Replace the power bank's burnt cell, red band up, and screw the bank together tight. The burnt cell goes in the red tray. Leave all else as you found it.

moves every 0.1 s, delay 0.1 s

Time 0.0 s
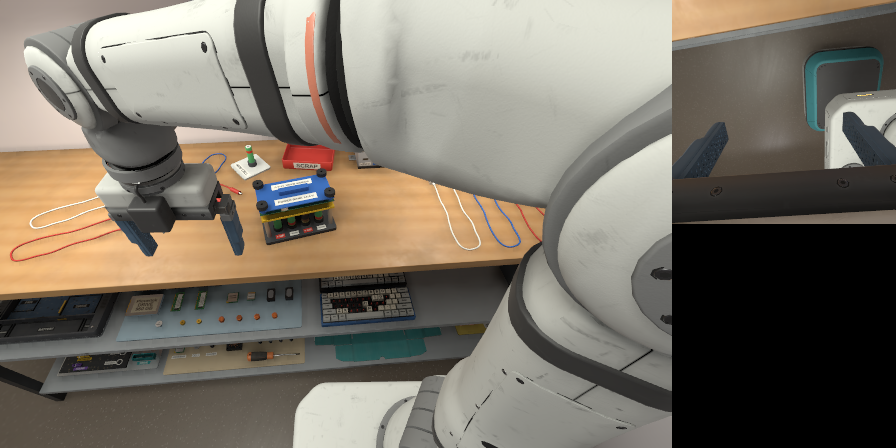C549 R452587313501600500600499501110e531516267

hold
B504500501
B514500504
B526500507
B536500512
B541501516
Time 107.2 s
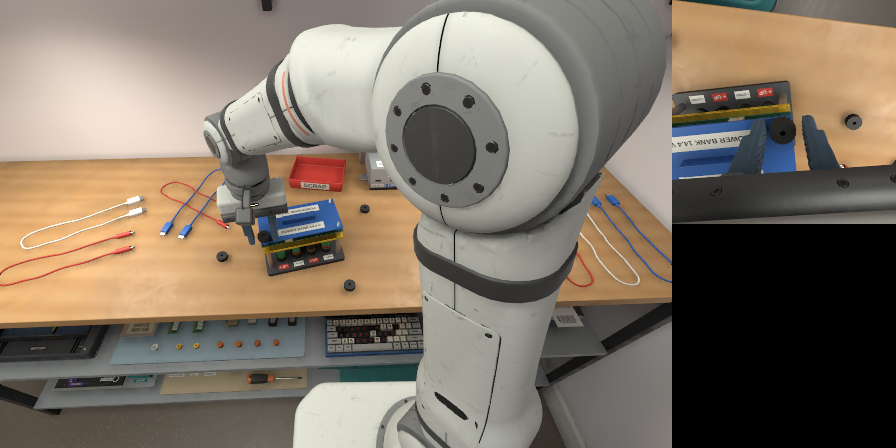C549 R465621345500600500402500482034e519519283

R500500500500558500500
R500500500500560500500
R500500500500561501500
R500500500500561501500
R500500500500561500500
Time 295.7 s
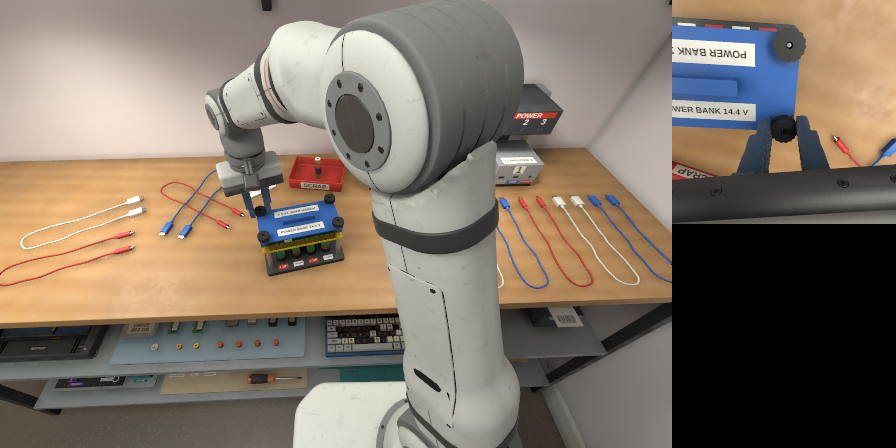C549 R460620363500600500408500461023e512524295

R500500500500560500500
R500500500499561501500
R500500500499562501500
R499500500500562501500
R499500500500561500500
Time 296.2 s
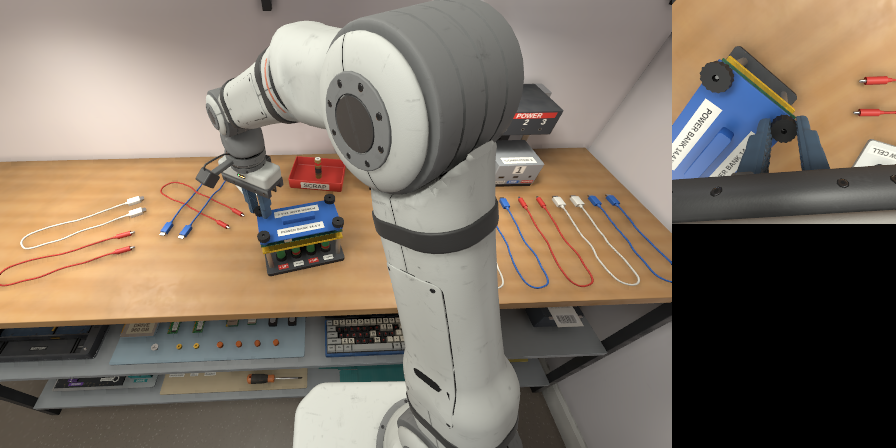C549 R460620363500600500419500558023e512525295

R499500500500561500500
R499500500500561500500
R499500500500561501500
R499500500500562501500
R499500501500562501500
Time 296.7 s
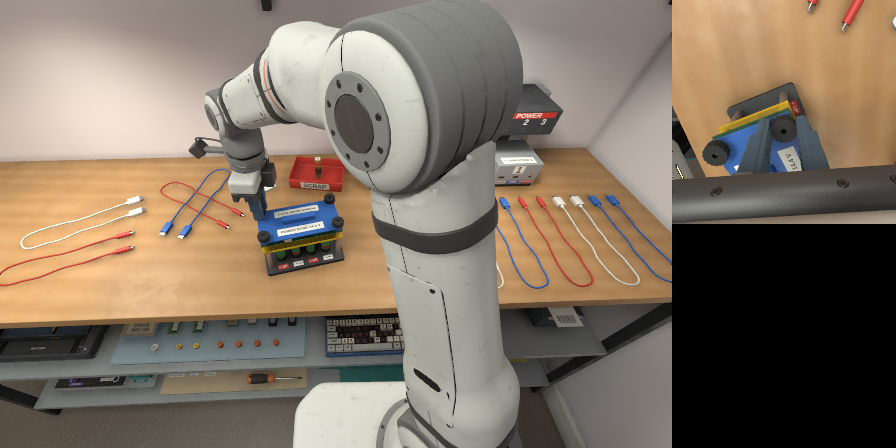C549 R461620363500600500527500596023e512524295

R499500501500561501500
R499500501500561501500
R499500501500562501500
R499500501500562501500
R500500501500561501500
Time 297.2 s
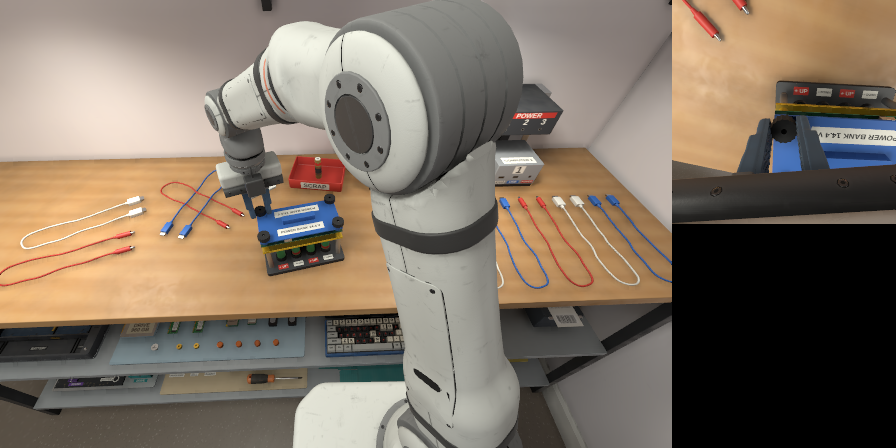C549 R460621363500600500596500528023e512525295

R500500501500561501500
R500500501500562501500
R500500501500562501500
R500500501500561501500
R500500501500561501500
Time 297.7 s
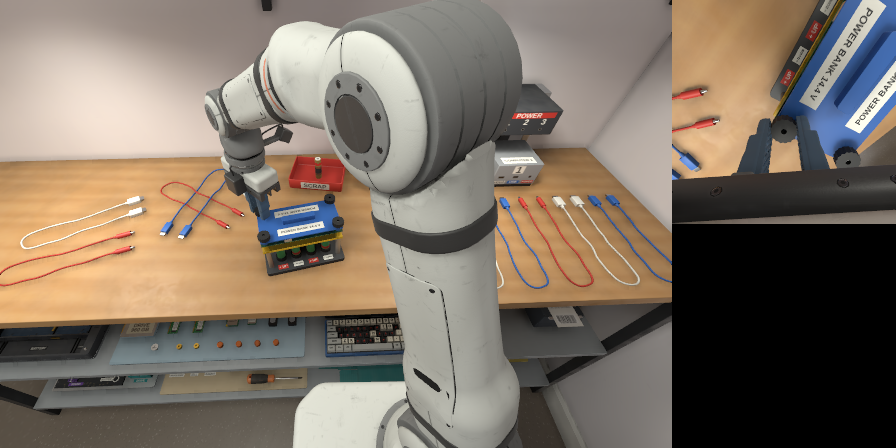C549 R460621363500600500567500426023e512525296

R500500501500562500500
R500500501500557500510
R500500500500535500500
R500500500500508500500
R500500500500476500500
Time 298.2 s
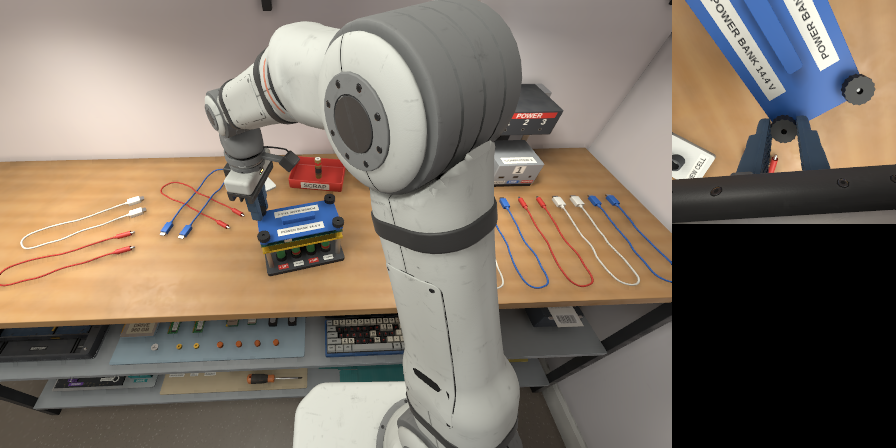C549 R460621363500600500476500403032e512525295

R500499500500452500500
R500499500500441500500
R500500500500439500500
R500500500501439500500
R501500500501439500500
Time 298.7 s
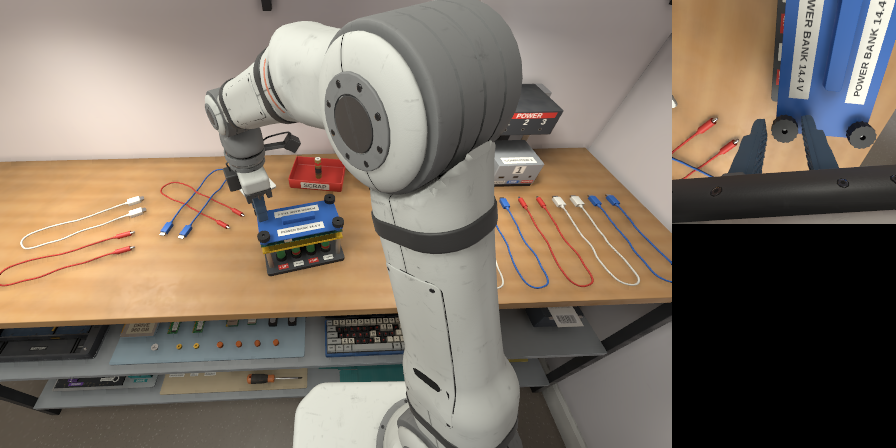C549 R460620363500600500552500415033e512525296

R500500500500439499500
R500500500500439499500
R500500500500439500500
R501499499500440500500
R500500500500440499500
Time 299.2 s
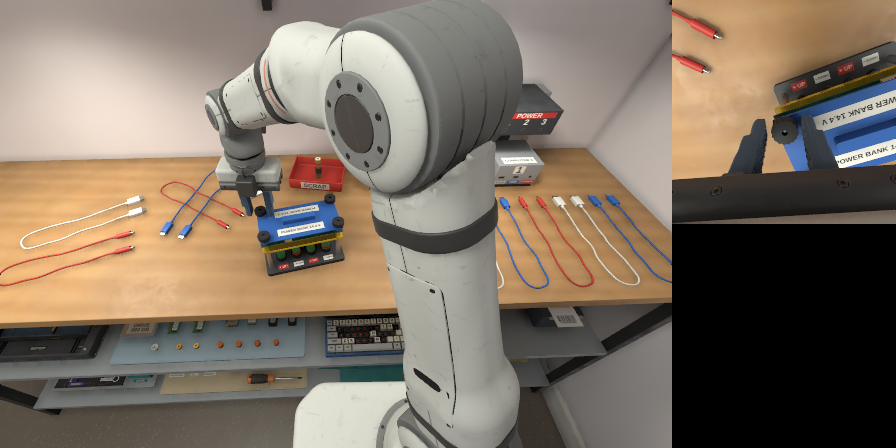C549 R460621363500600500600500509033e512525295

R499500500501439499500
R500500500501439500500
R501499500500439500500
R500500500500439499500
R500500500500439499500
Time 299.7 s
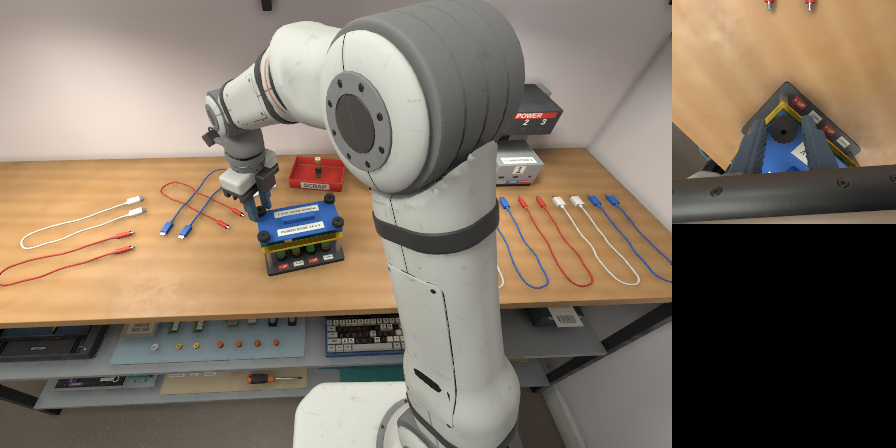C549 R460620363500600500537500593033e512524295

R500500500500439500500
R500500500500440500500
R500500500501440500500
R500500500501439500500
R500499500500439500500
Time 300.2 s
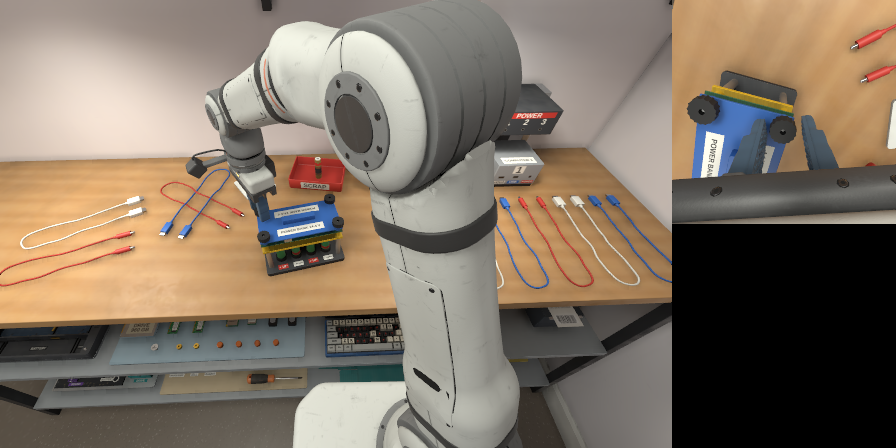C549 R460621363500600500433500574033e512525295

R500500500500439499500
R500500500501439499500
R500500499501443500481
R500499500500463500500
R500500500500484500500
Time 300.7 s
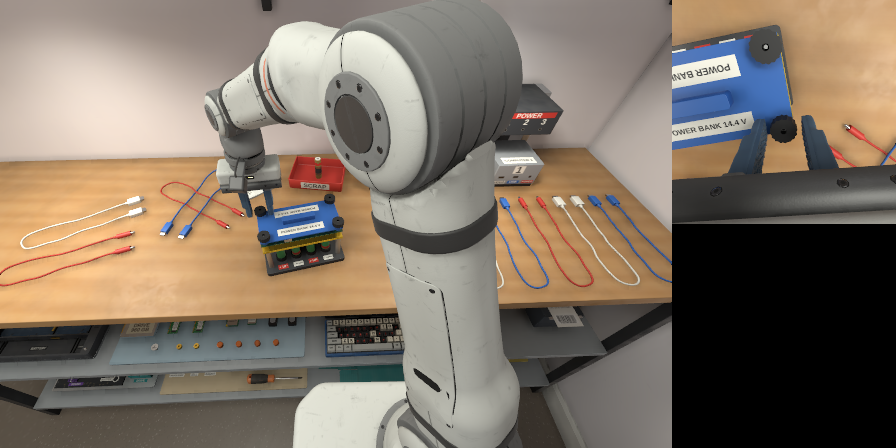C549 R460621363500600500405500468027e512525295

hold
R500500500500499500500
hold
hold
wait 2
R500500500500523500500
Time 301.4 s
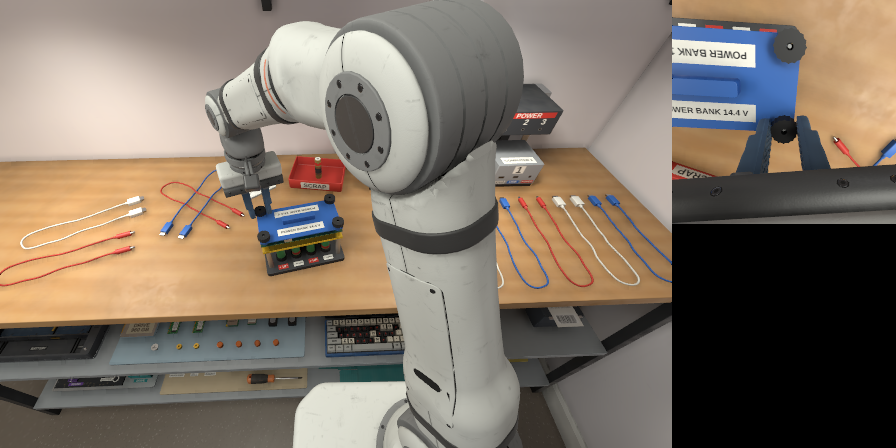C549 R460621363500600500408500461024e512525295

R500500500500545500500
R500500500500554501500
R500500500500555501500
R500500500500556501500
R500500500500556501500
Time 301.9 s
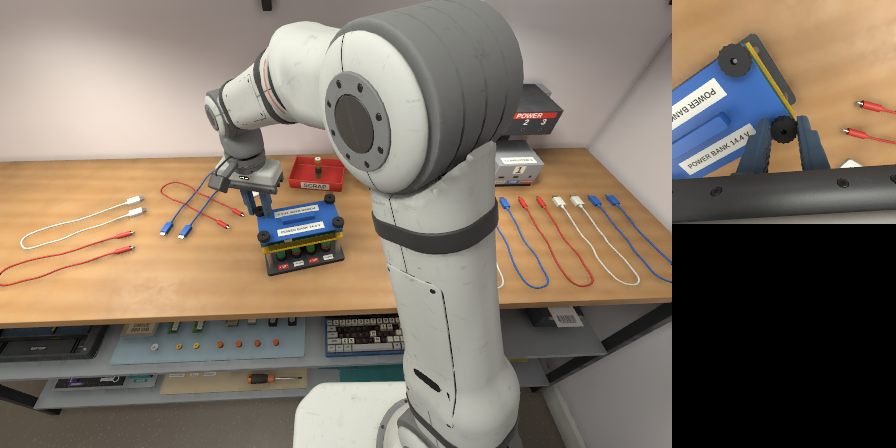C549 R460621363500600500409500540024e512525295

R500500500500555501500
R500500500500555501500
R500500500500555501500
R500500500500555501500
R500500500500555501500
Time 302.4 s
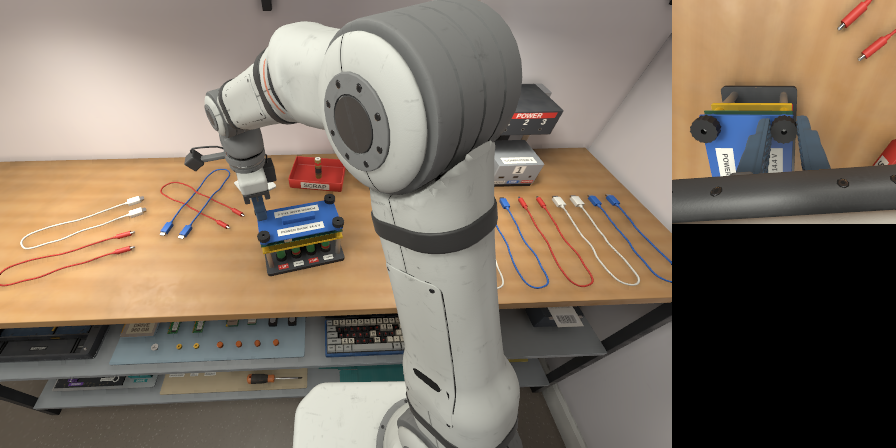C549 R460621363500600500475500597024e512525295

R500500500500556501500
R500500500500556501500
R500500500500555501500
R500500500500555501500
R500500500500555501500
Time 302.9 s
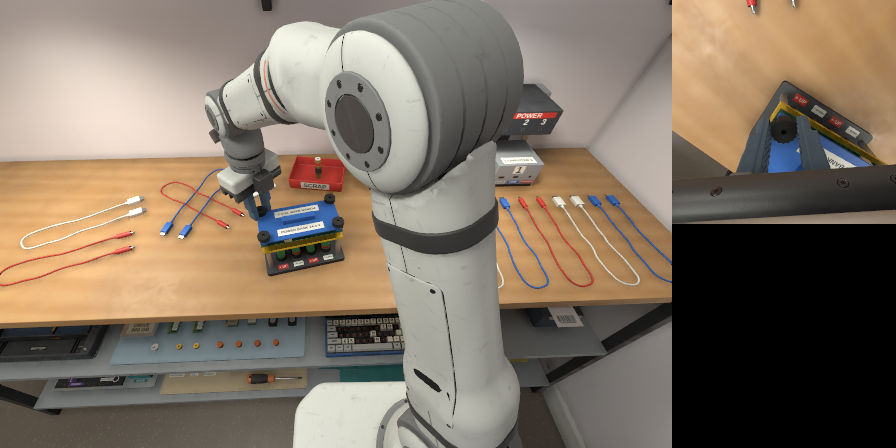C549 R460621363500600500576500565024e512524295

R500500500500555501500
R500500500500554501500
R500500501500546501500
R500500501500538501500
R500500501500534501500
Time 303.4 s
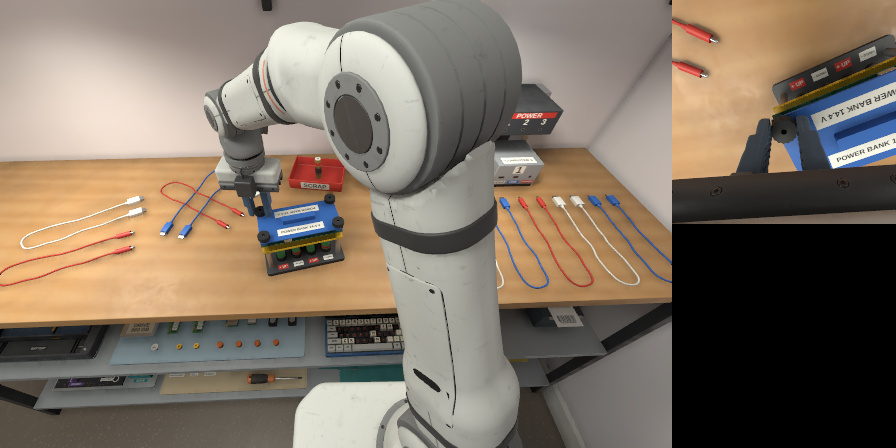C549 R460621363501600500598499479024e512525296

R500500501500533501500
R500500501500532501500
R500500500500532501500
R500500500500532501500
R500500500500533501500
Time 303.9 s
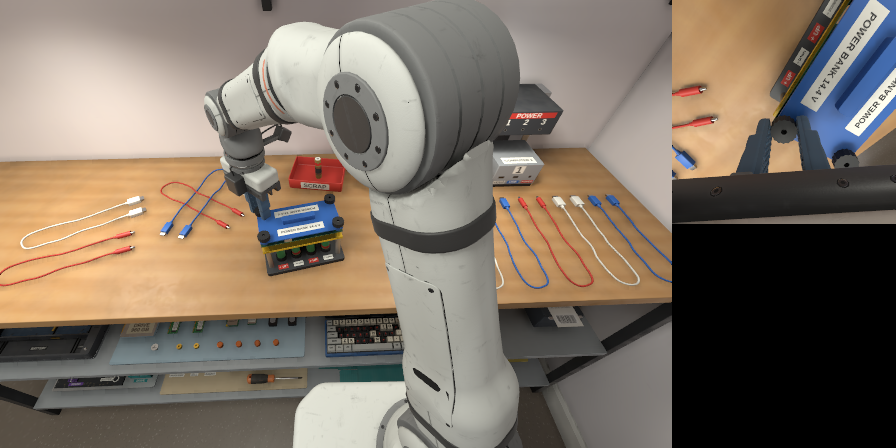C549 R460621363501600500569499428024e512525296

R500500501501533501500
R500500501501532501500
R500500500501525501500
R500500500500492500500
hold
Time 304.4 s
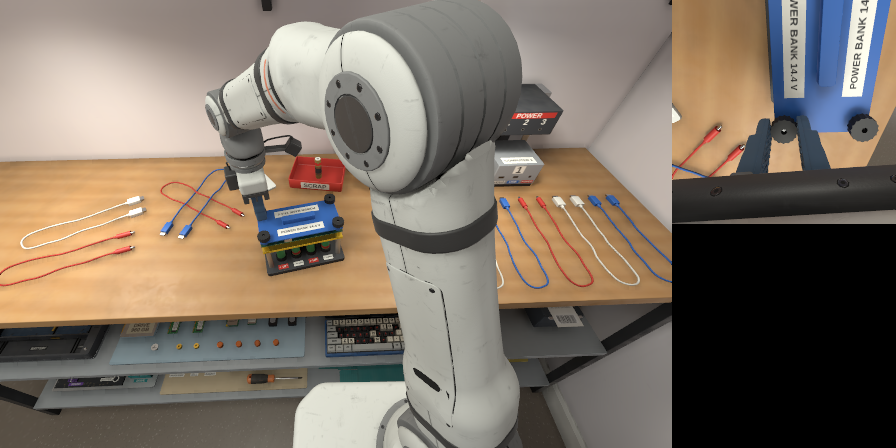C549 R460621363500600500528500404024e512525295

hold
hold
R500500500500500500500
R500500500500500500510
hold
hold
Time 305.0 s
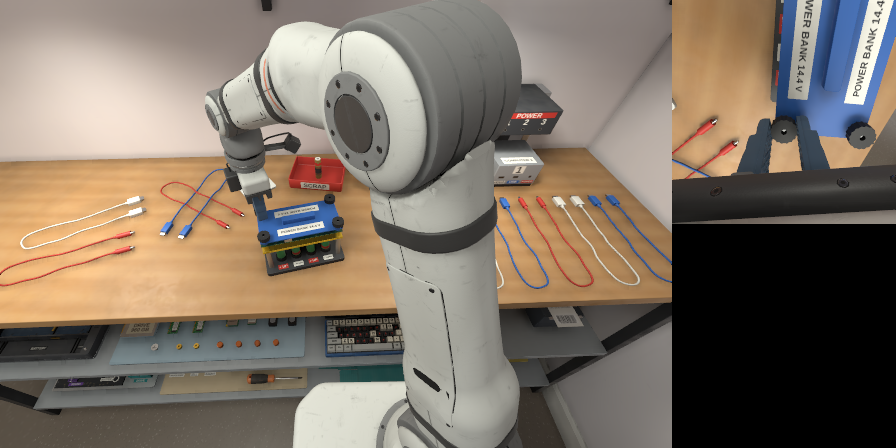C549 R460621363500600500542500409026e512525296

hold
R500497500500500500540
R500488500500500500540
R502478498500497500540
R508471492500487500540
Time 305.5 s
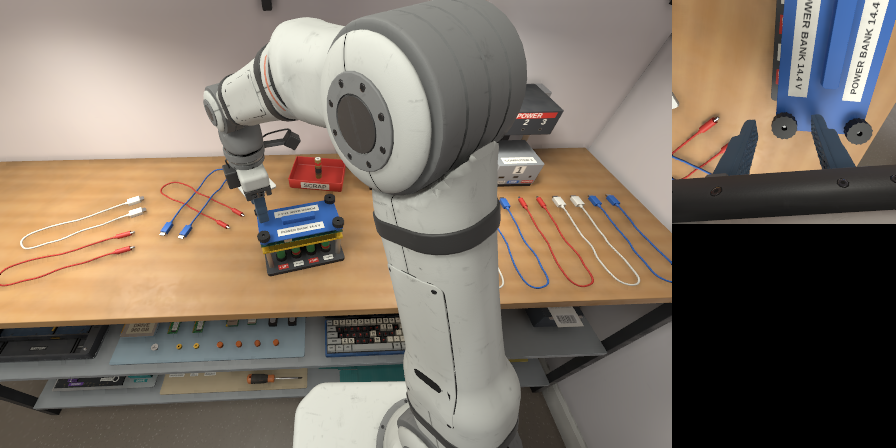C549 R460618363500600500542500409055e512524295

R516472484500476500540
R525480476500464500540
R530489471500456500532
R531493469500452499500
R531494469500452499500
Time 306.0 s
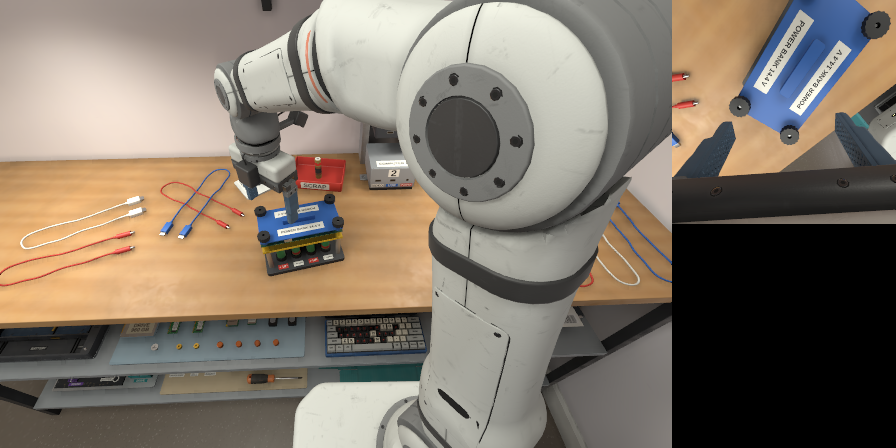C549 R472607352500600500585500447100e522519283

R531494469500453499500
R529494472500457500500
R522495478500466500500
R514497486499477499500
R507499493499488499500
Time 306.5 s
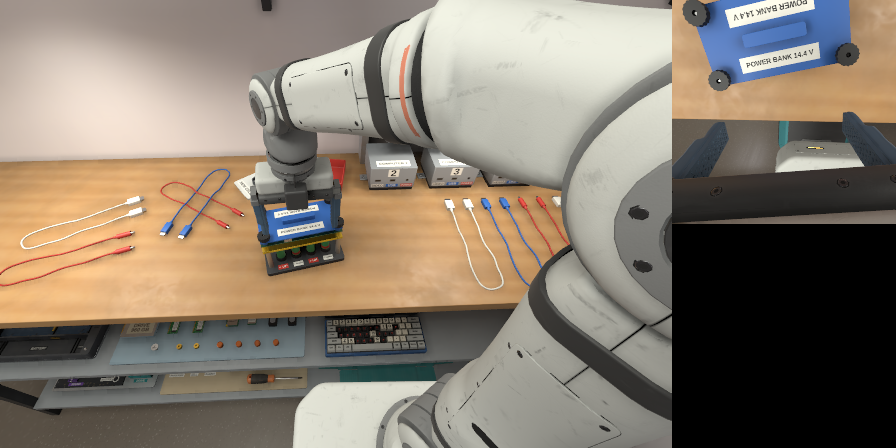C549 R485604338500600500598500519110e535516266

hold
hold
hold
hold
hold
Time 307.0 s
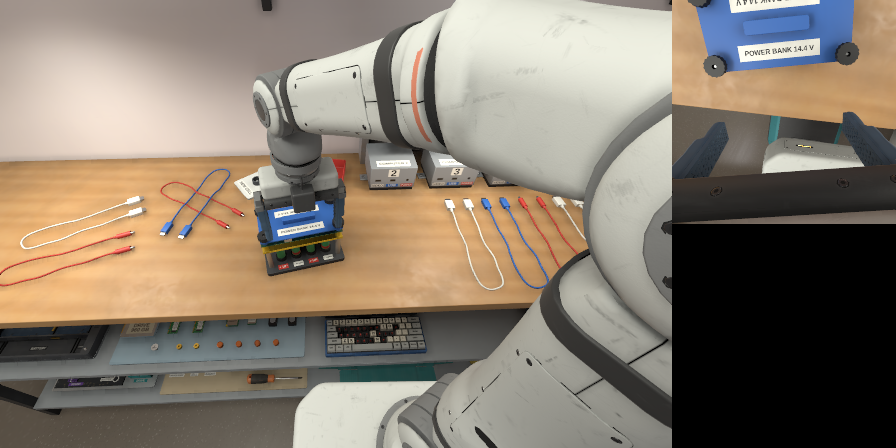C549 R487604337500600500597500525110e536516264

hold
hold
hold
hold
hold
